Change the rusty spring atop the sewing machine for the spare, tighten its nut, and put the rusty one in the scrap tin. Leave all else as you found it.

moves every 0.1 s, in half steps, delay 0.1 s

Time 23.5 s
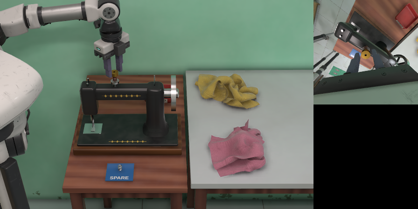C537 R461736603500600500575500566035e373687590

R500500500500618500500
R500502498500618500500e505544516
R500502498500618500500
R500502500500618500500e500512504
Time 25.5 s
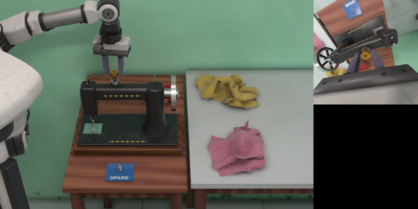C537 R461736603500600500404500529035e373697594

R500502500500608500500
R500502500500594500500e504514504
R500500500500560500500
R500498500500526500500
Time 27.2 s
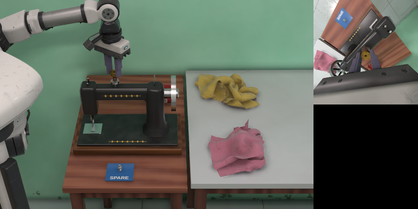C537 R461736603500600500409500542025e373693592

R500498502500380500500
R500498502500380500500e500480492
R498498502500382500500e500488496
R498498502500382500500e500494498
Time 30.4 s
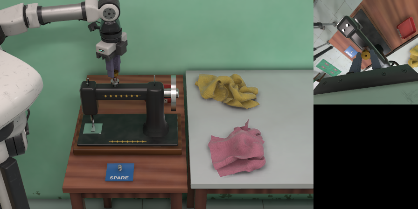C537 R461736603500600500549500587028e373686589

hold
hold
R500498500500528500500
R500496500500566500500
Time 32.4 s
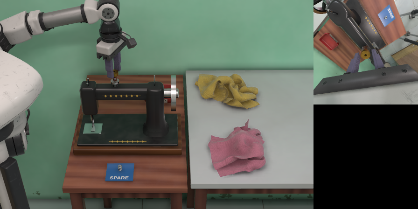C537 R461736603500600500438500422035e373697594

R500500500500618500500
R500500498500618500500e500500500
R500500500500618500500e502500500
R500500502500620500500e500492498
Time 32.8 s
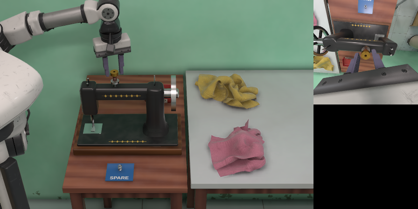C537 R461736603500600500400500493035e373697594

R500500500500620500500e502498500
R500500500500618500500
R500502500500610500500e500500500
R500502500500598500500e500494498
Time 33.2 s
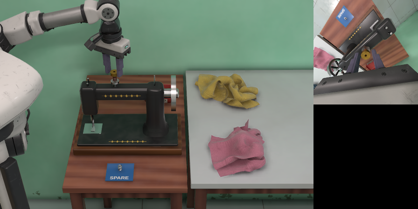C537 R461736603500600499427501568035e374698594

R500500500502568500500
hold
R500500500500508500500
R500500500500500500480
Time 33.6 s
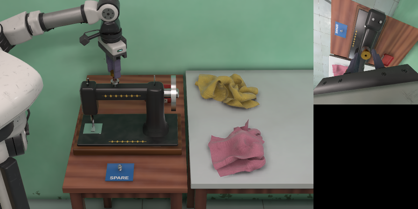C537 R461736603500600500451500587035e373697594

hold
hold
R500500500
hold
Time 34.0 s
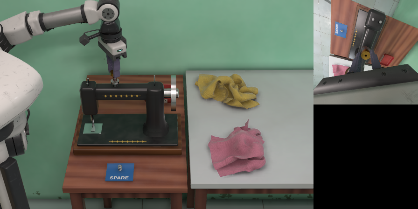C537 R461736603500600500451500587025e373697594

R500500500500472500500
R500500500500434500500
R500498500500404500500
R500498500500388500500
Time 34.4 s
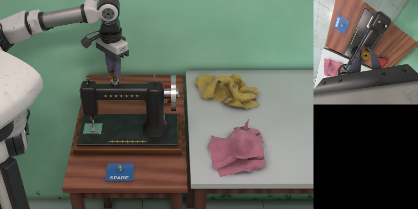C537 R461736603500600500428500569025e373696593

R498498500500382500500e497456482
R498498500500382500500
R498498500500382500500e500486494
R498498500500382500500e500500500
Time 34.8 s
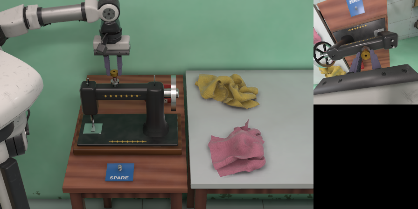C537 R461736603500600500401500484025e372688590

R498498500498382500500e500508504
R498498500500382500500e500500500
R498496500500380500500e500504502
R498496500500380500500
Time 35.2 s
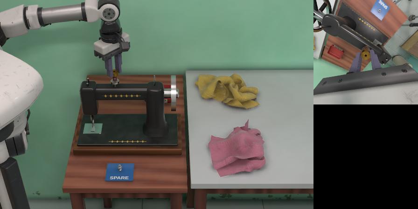C537 R462736603500600500445500416025e373688590

R498496500500382500500e500500500
R498496500500382500500e498498498
R498496500500382500500e500508504
R498496500500380500500e498496498
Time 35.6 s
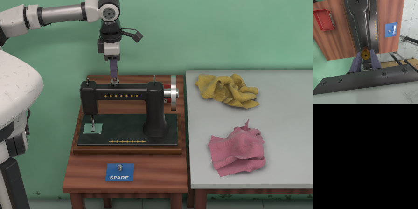C537 R462736603500600500525500403025e373688590

R498496500500380500500e500506502
R498496500500382500500e498498498
R498494500500382500500e500508504
R498494500500382500500
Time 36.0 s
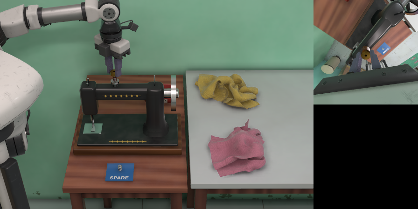C537 R462736603500600500588500453025e373688590

R498494500500382500500e500498500
R498494500500382500500e500496498
R498494500500380500500e500504502
R500496500500380500500e500496498
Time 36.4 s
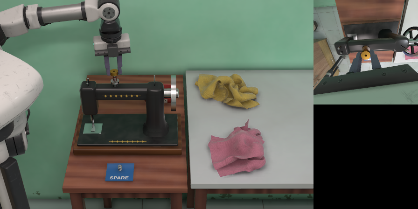C537 R461735603500600500597500524025e372688590

R500500500500390500500e500492496
R500500500500402500500e502504502
R500500500500432500500
R500500500
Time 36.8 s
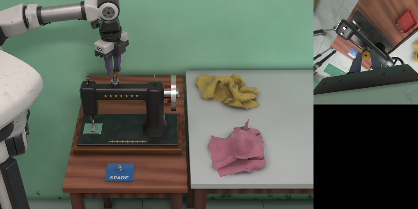C537 R461735603500600500555500583025e372687590

hold
R500500500500500500500
R500500500
R500492500e502504502
R500480498
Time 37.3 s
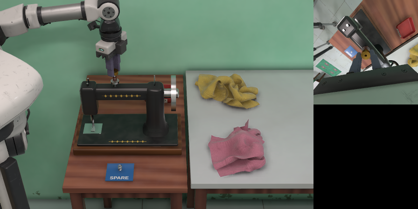C537 R461735603500600500550500587025e372688590

R495472486
R485470465
R472480439500506500500
R463494417500512500500
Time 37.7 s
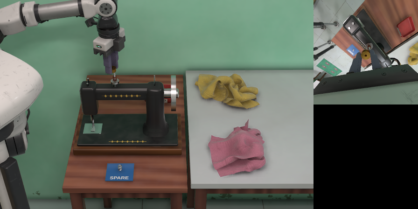C537 R458730597500600501551500586025e369685588

R460516404498518500500
R460538404498520500500e458520492
R465564419498522502500
R473584435498524500500
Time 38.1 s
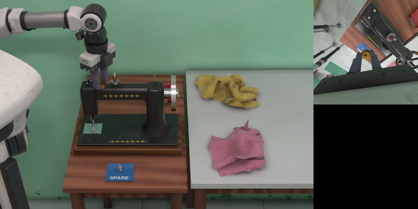C537 R450737579500600501562499579025e361688586

R478598447498524500500
R480604455498524500500
R482606459500522500500e493554514
R483606461500522500500
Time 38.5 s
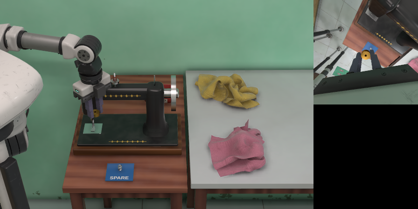C537 R446757569500600500574500567025e358697588

R485606463500522500500
R485606467500524500500
R487608473500524500500
R491608482500524500500
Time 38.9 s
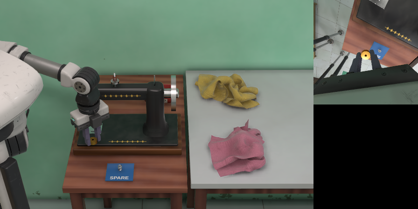C537 R443780563500600500584500554025e359708591

R494602490500522500500
R496588496500518500500e508552510
R498568498500512500500
R500548500
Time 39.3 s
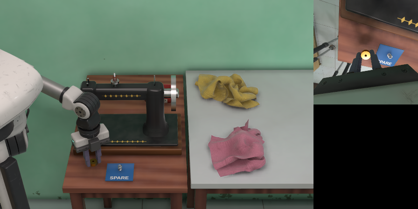C537 R443798561500600499590501543025e361718593

R500530500
R500518500500500500500
R500510500
hold
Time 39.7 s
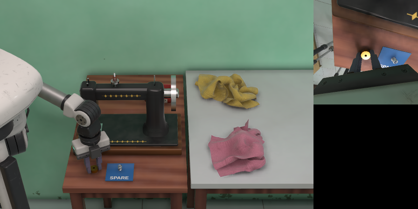C537 R443802561500600500591500542025e362720593

hold
R500500500
hold
hold
hold
R500502500500500500512
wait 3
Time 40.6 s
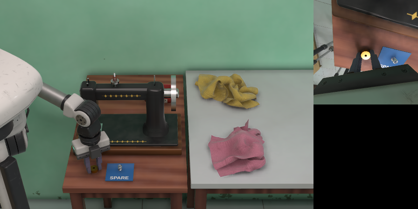C537 R443802561500600500591501542035e362720593

hold
hold
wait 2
R500482502
R500462502
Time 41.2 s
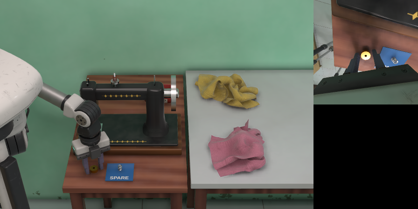C537 R443802561500600499591501542037e362720594

R502434502
R502412502
R504394508
R507388514500500500494
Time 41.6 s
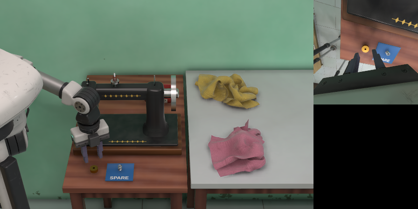C537 R443785562500600500591500542037e359710592

R511386524
R515388533e492456488
R517390539
R518392541
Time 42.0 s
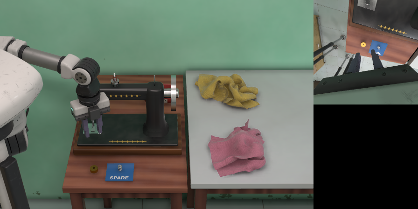C537 R446762568500600500591500542031e358700589

R520392543
R520394545
R526402557e522470501
R531416571
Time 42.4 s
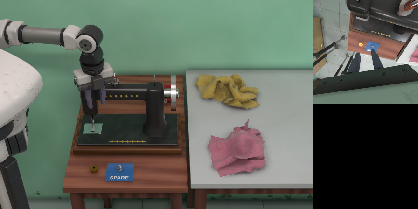C537 R450740577500600500591501542031e361691587

R539442588
R542466598
R542490600
R538508592
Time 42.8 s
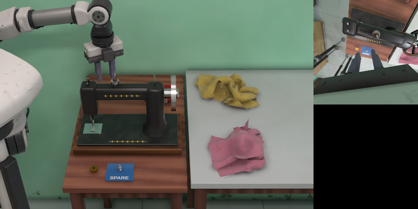C537 R458732595499600499591501542031e370690590

R526530559
R511544526
R502542506
R500530502
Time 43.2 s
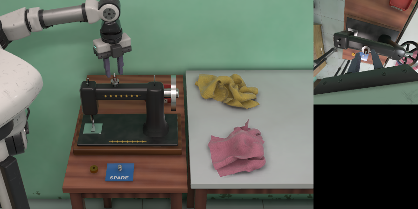C537 R461739603499600499591501542031e373693593

R500518500
R500510500
R500504500
hold
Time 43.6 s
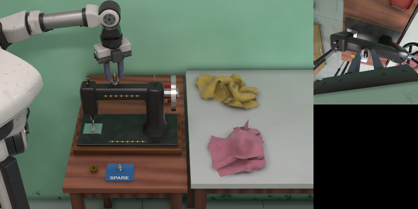C537 R461741603500600499591501542031e372694593

hold
R500500500500500500478
hold
hold
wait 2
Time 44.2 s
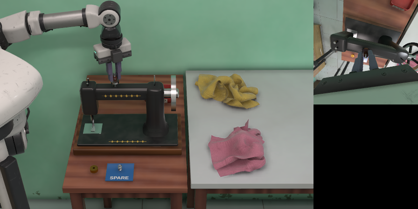C537 R461741603500600499591501542013e373694593

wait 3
R500488500
R500474500e504494498
R500460500e504488496
R502454500e508484496
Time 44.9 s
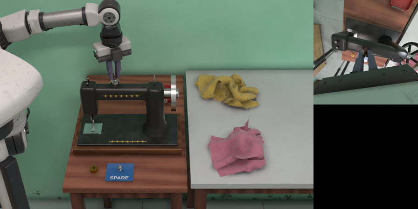C537 R461739603500600499591501542013e373693593

R504438506
R509428514
R521440535
R530464551
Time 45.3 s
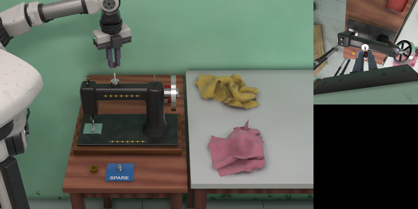C537 R463725605500600499591500542013e377687591

R532488553
R524498541
R513500523
hold
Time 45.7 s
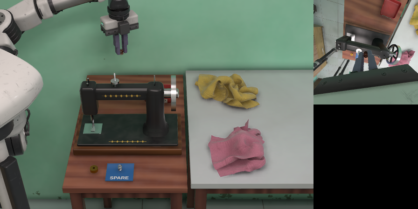C537 R468722614499600499591501542013e384687593

hold
hold
R502502500
R508510504
R518524509502500500500e508500500
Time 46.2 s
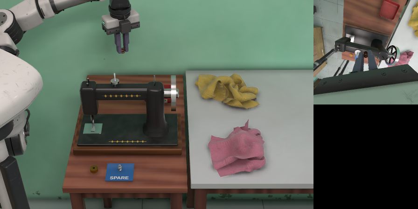C537 R469722615500600499591501542013e385687593

R529542517504500498500e518496501
R539558526e526496501
R547574532504502496500e534496501
R550586540506500496500e540496500
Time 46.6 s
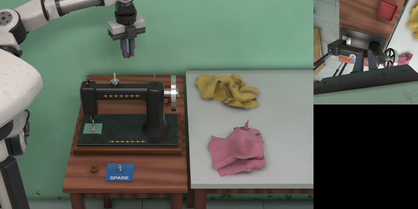C537 R474730618500600501591499542013e388687593

R550592546506500496500e548496500
R550596552506498494500e552496498
R546598560508498494500e560500498
R539596568508498494500e564504496
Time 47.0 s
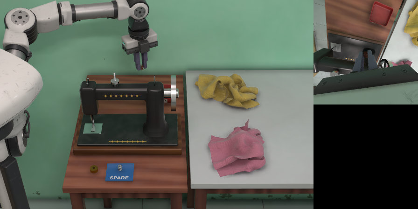C537 R486751628503600504590495542013e401686593

R535588575508498494500e568512497
R529578583508498494500e570520497
R523566587508498494500e568526497
R519546583508500496500e560532496
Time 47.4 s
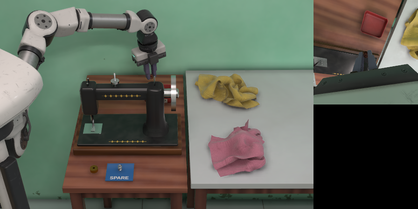C537 R492767642506599508590491543013e412689592

R515528569506502496500e552530496
R512516555504502496500e538528495
R506508540504502498500e530522497
R505504528e522516495
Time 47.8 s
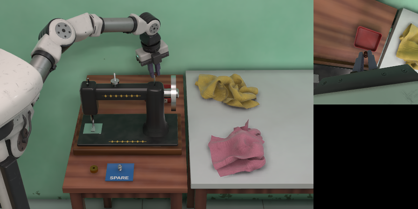C537 R495774656509599512590487542013e423695592

R503500514
R502500506
hold
hold
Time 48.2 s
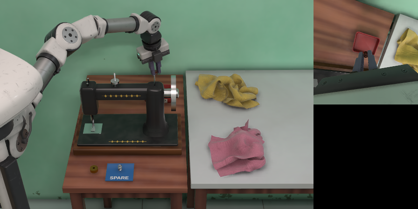C537 R496774660509599513590487542013e427698591

hold
R500516500
R500538500e490528510
R500566500e485552515
R498584500e485566517
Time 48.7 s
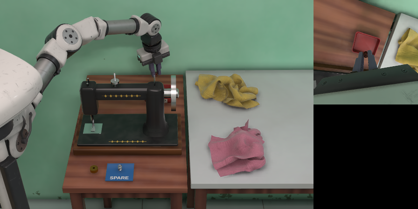C537 R496779660509599513590486542013e425703593

R498586500e490564512
R500576500e500552506
R502558500e506536500
R500542500e506522498
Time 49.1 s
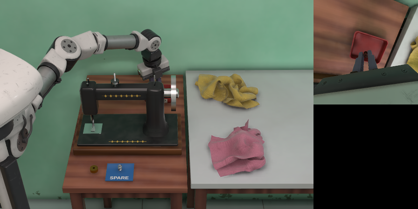C537 R496795660509599513590486542013e425714595

R500526500
R500516500
R500508500
hold
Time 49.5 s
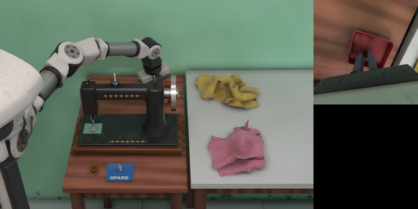C537 R496801660509599513590486542013e426717595

hold
hold
R500502500500500500513
hold
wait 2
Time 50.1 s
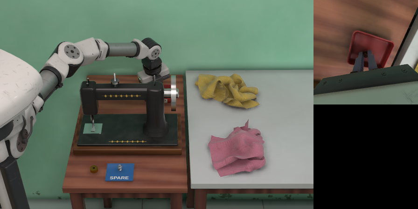C537 R496801660509599513590486542023e426717595

hold
R500498500
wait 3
R500482500
R500460500
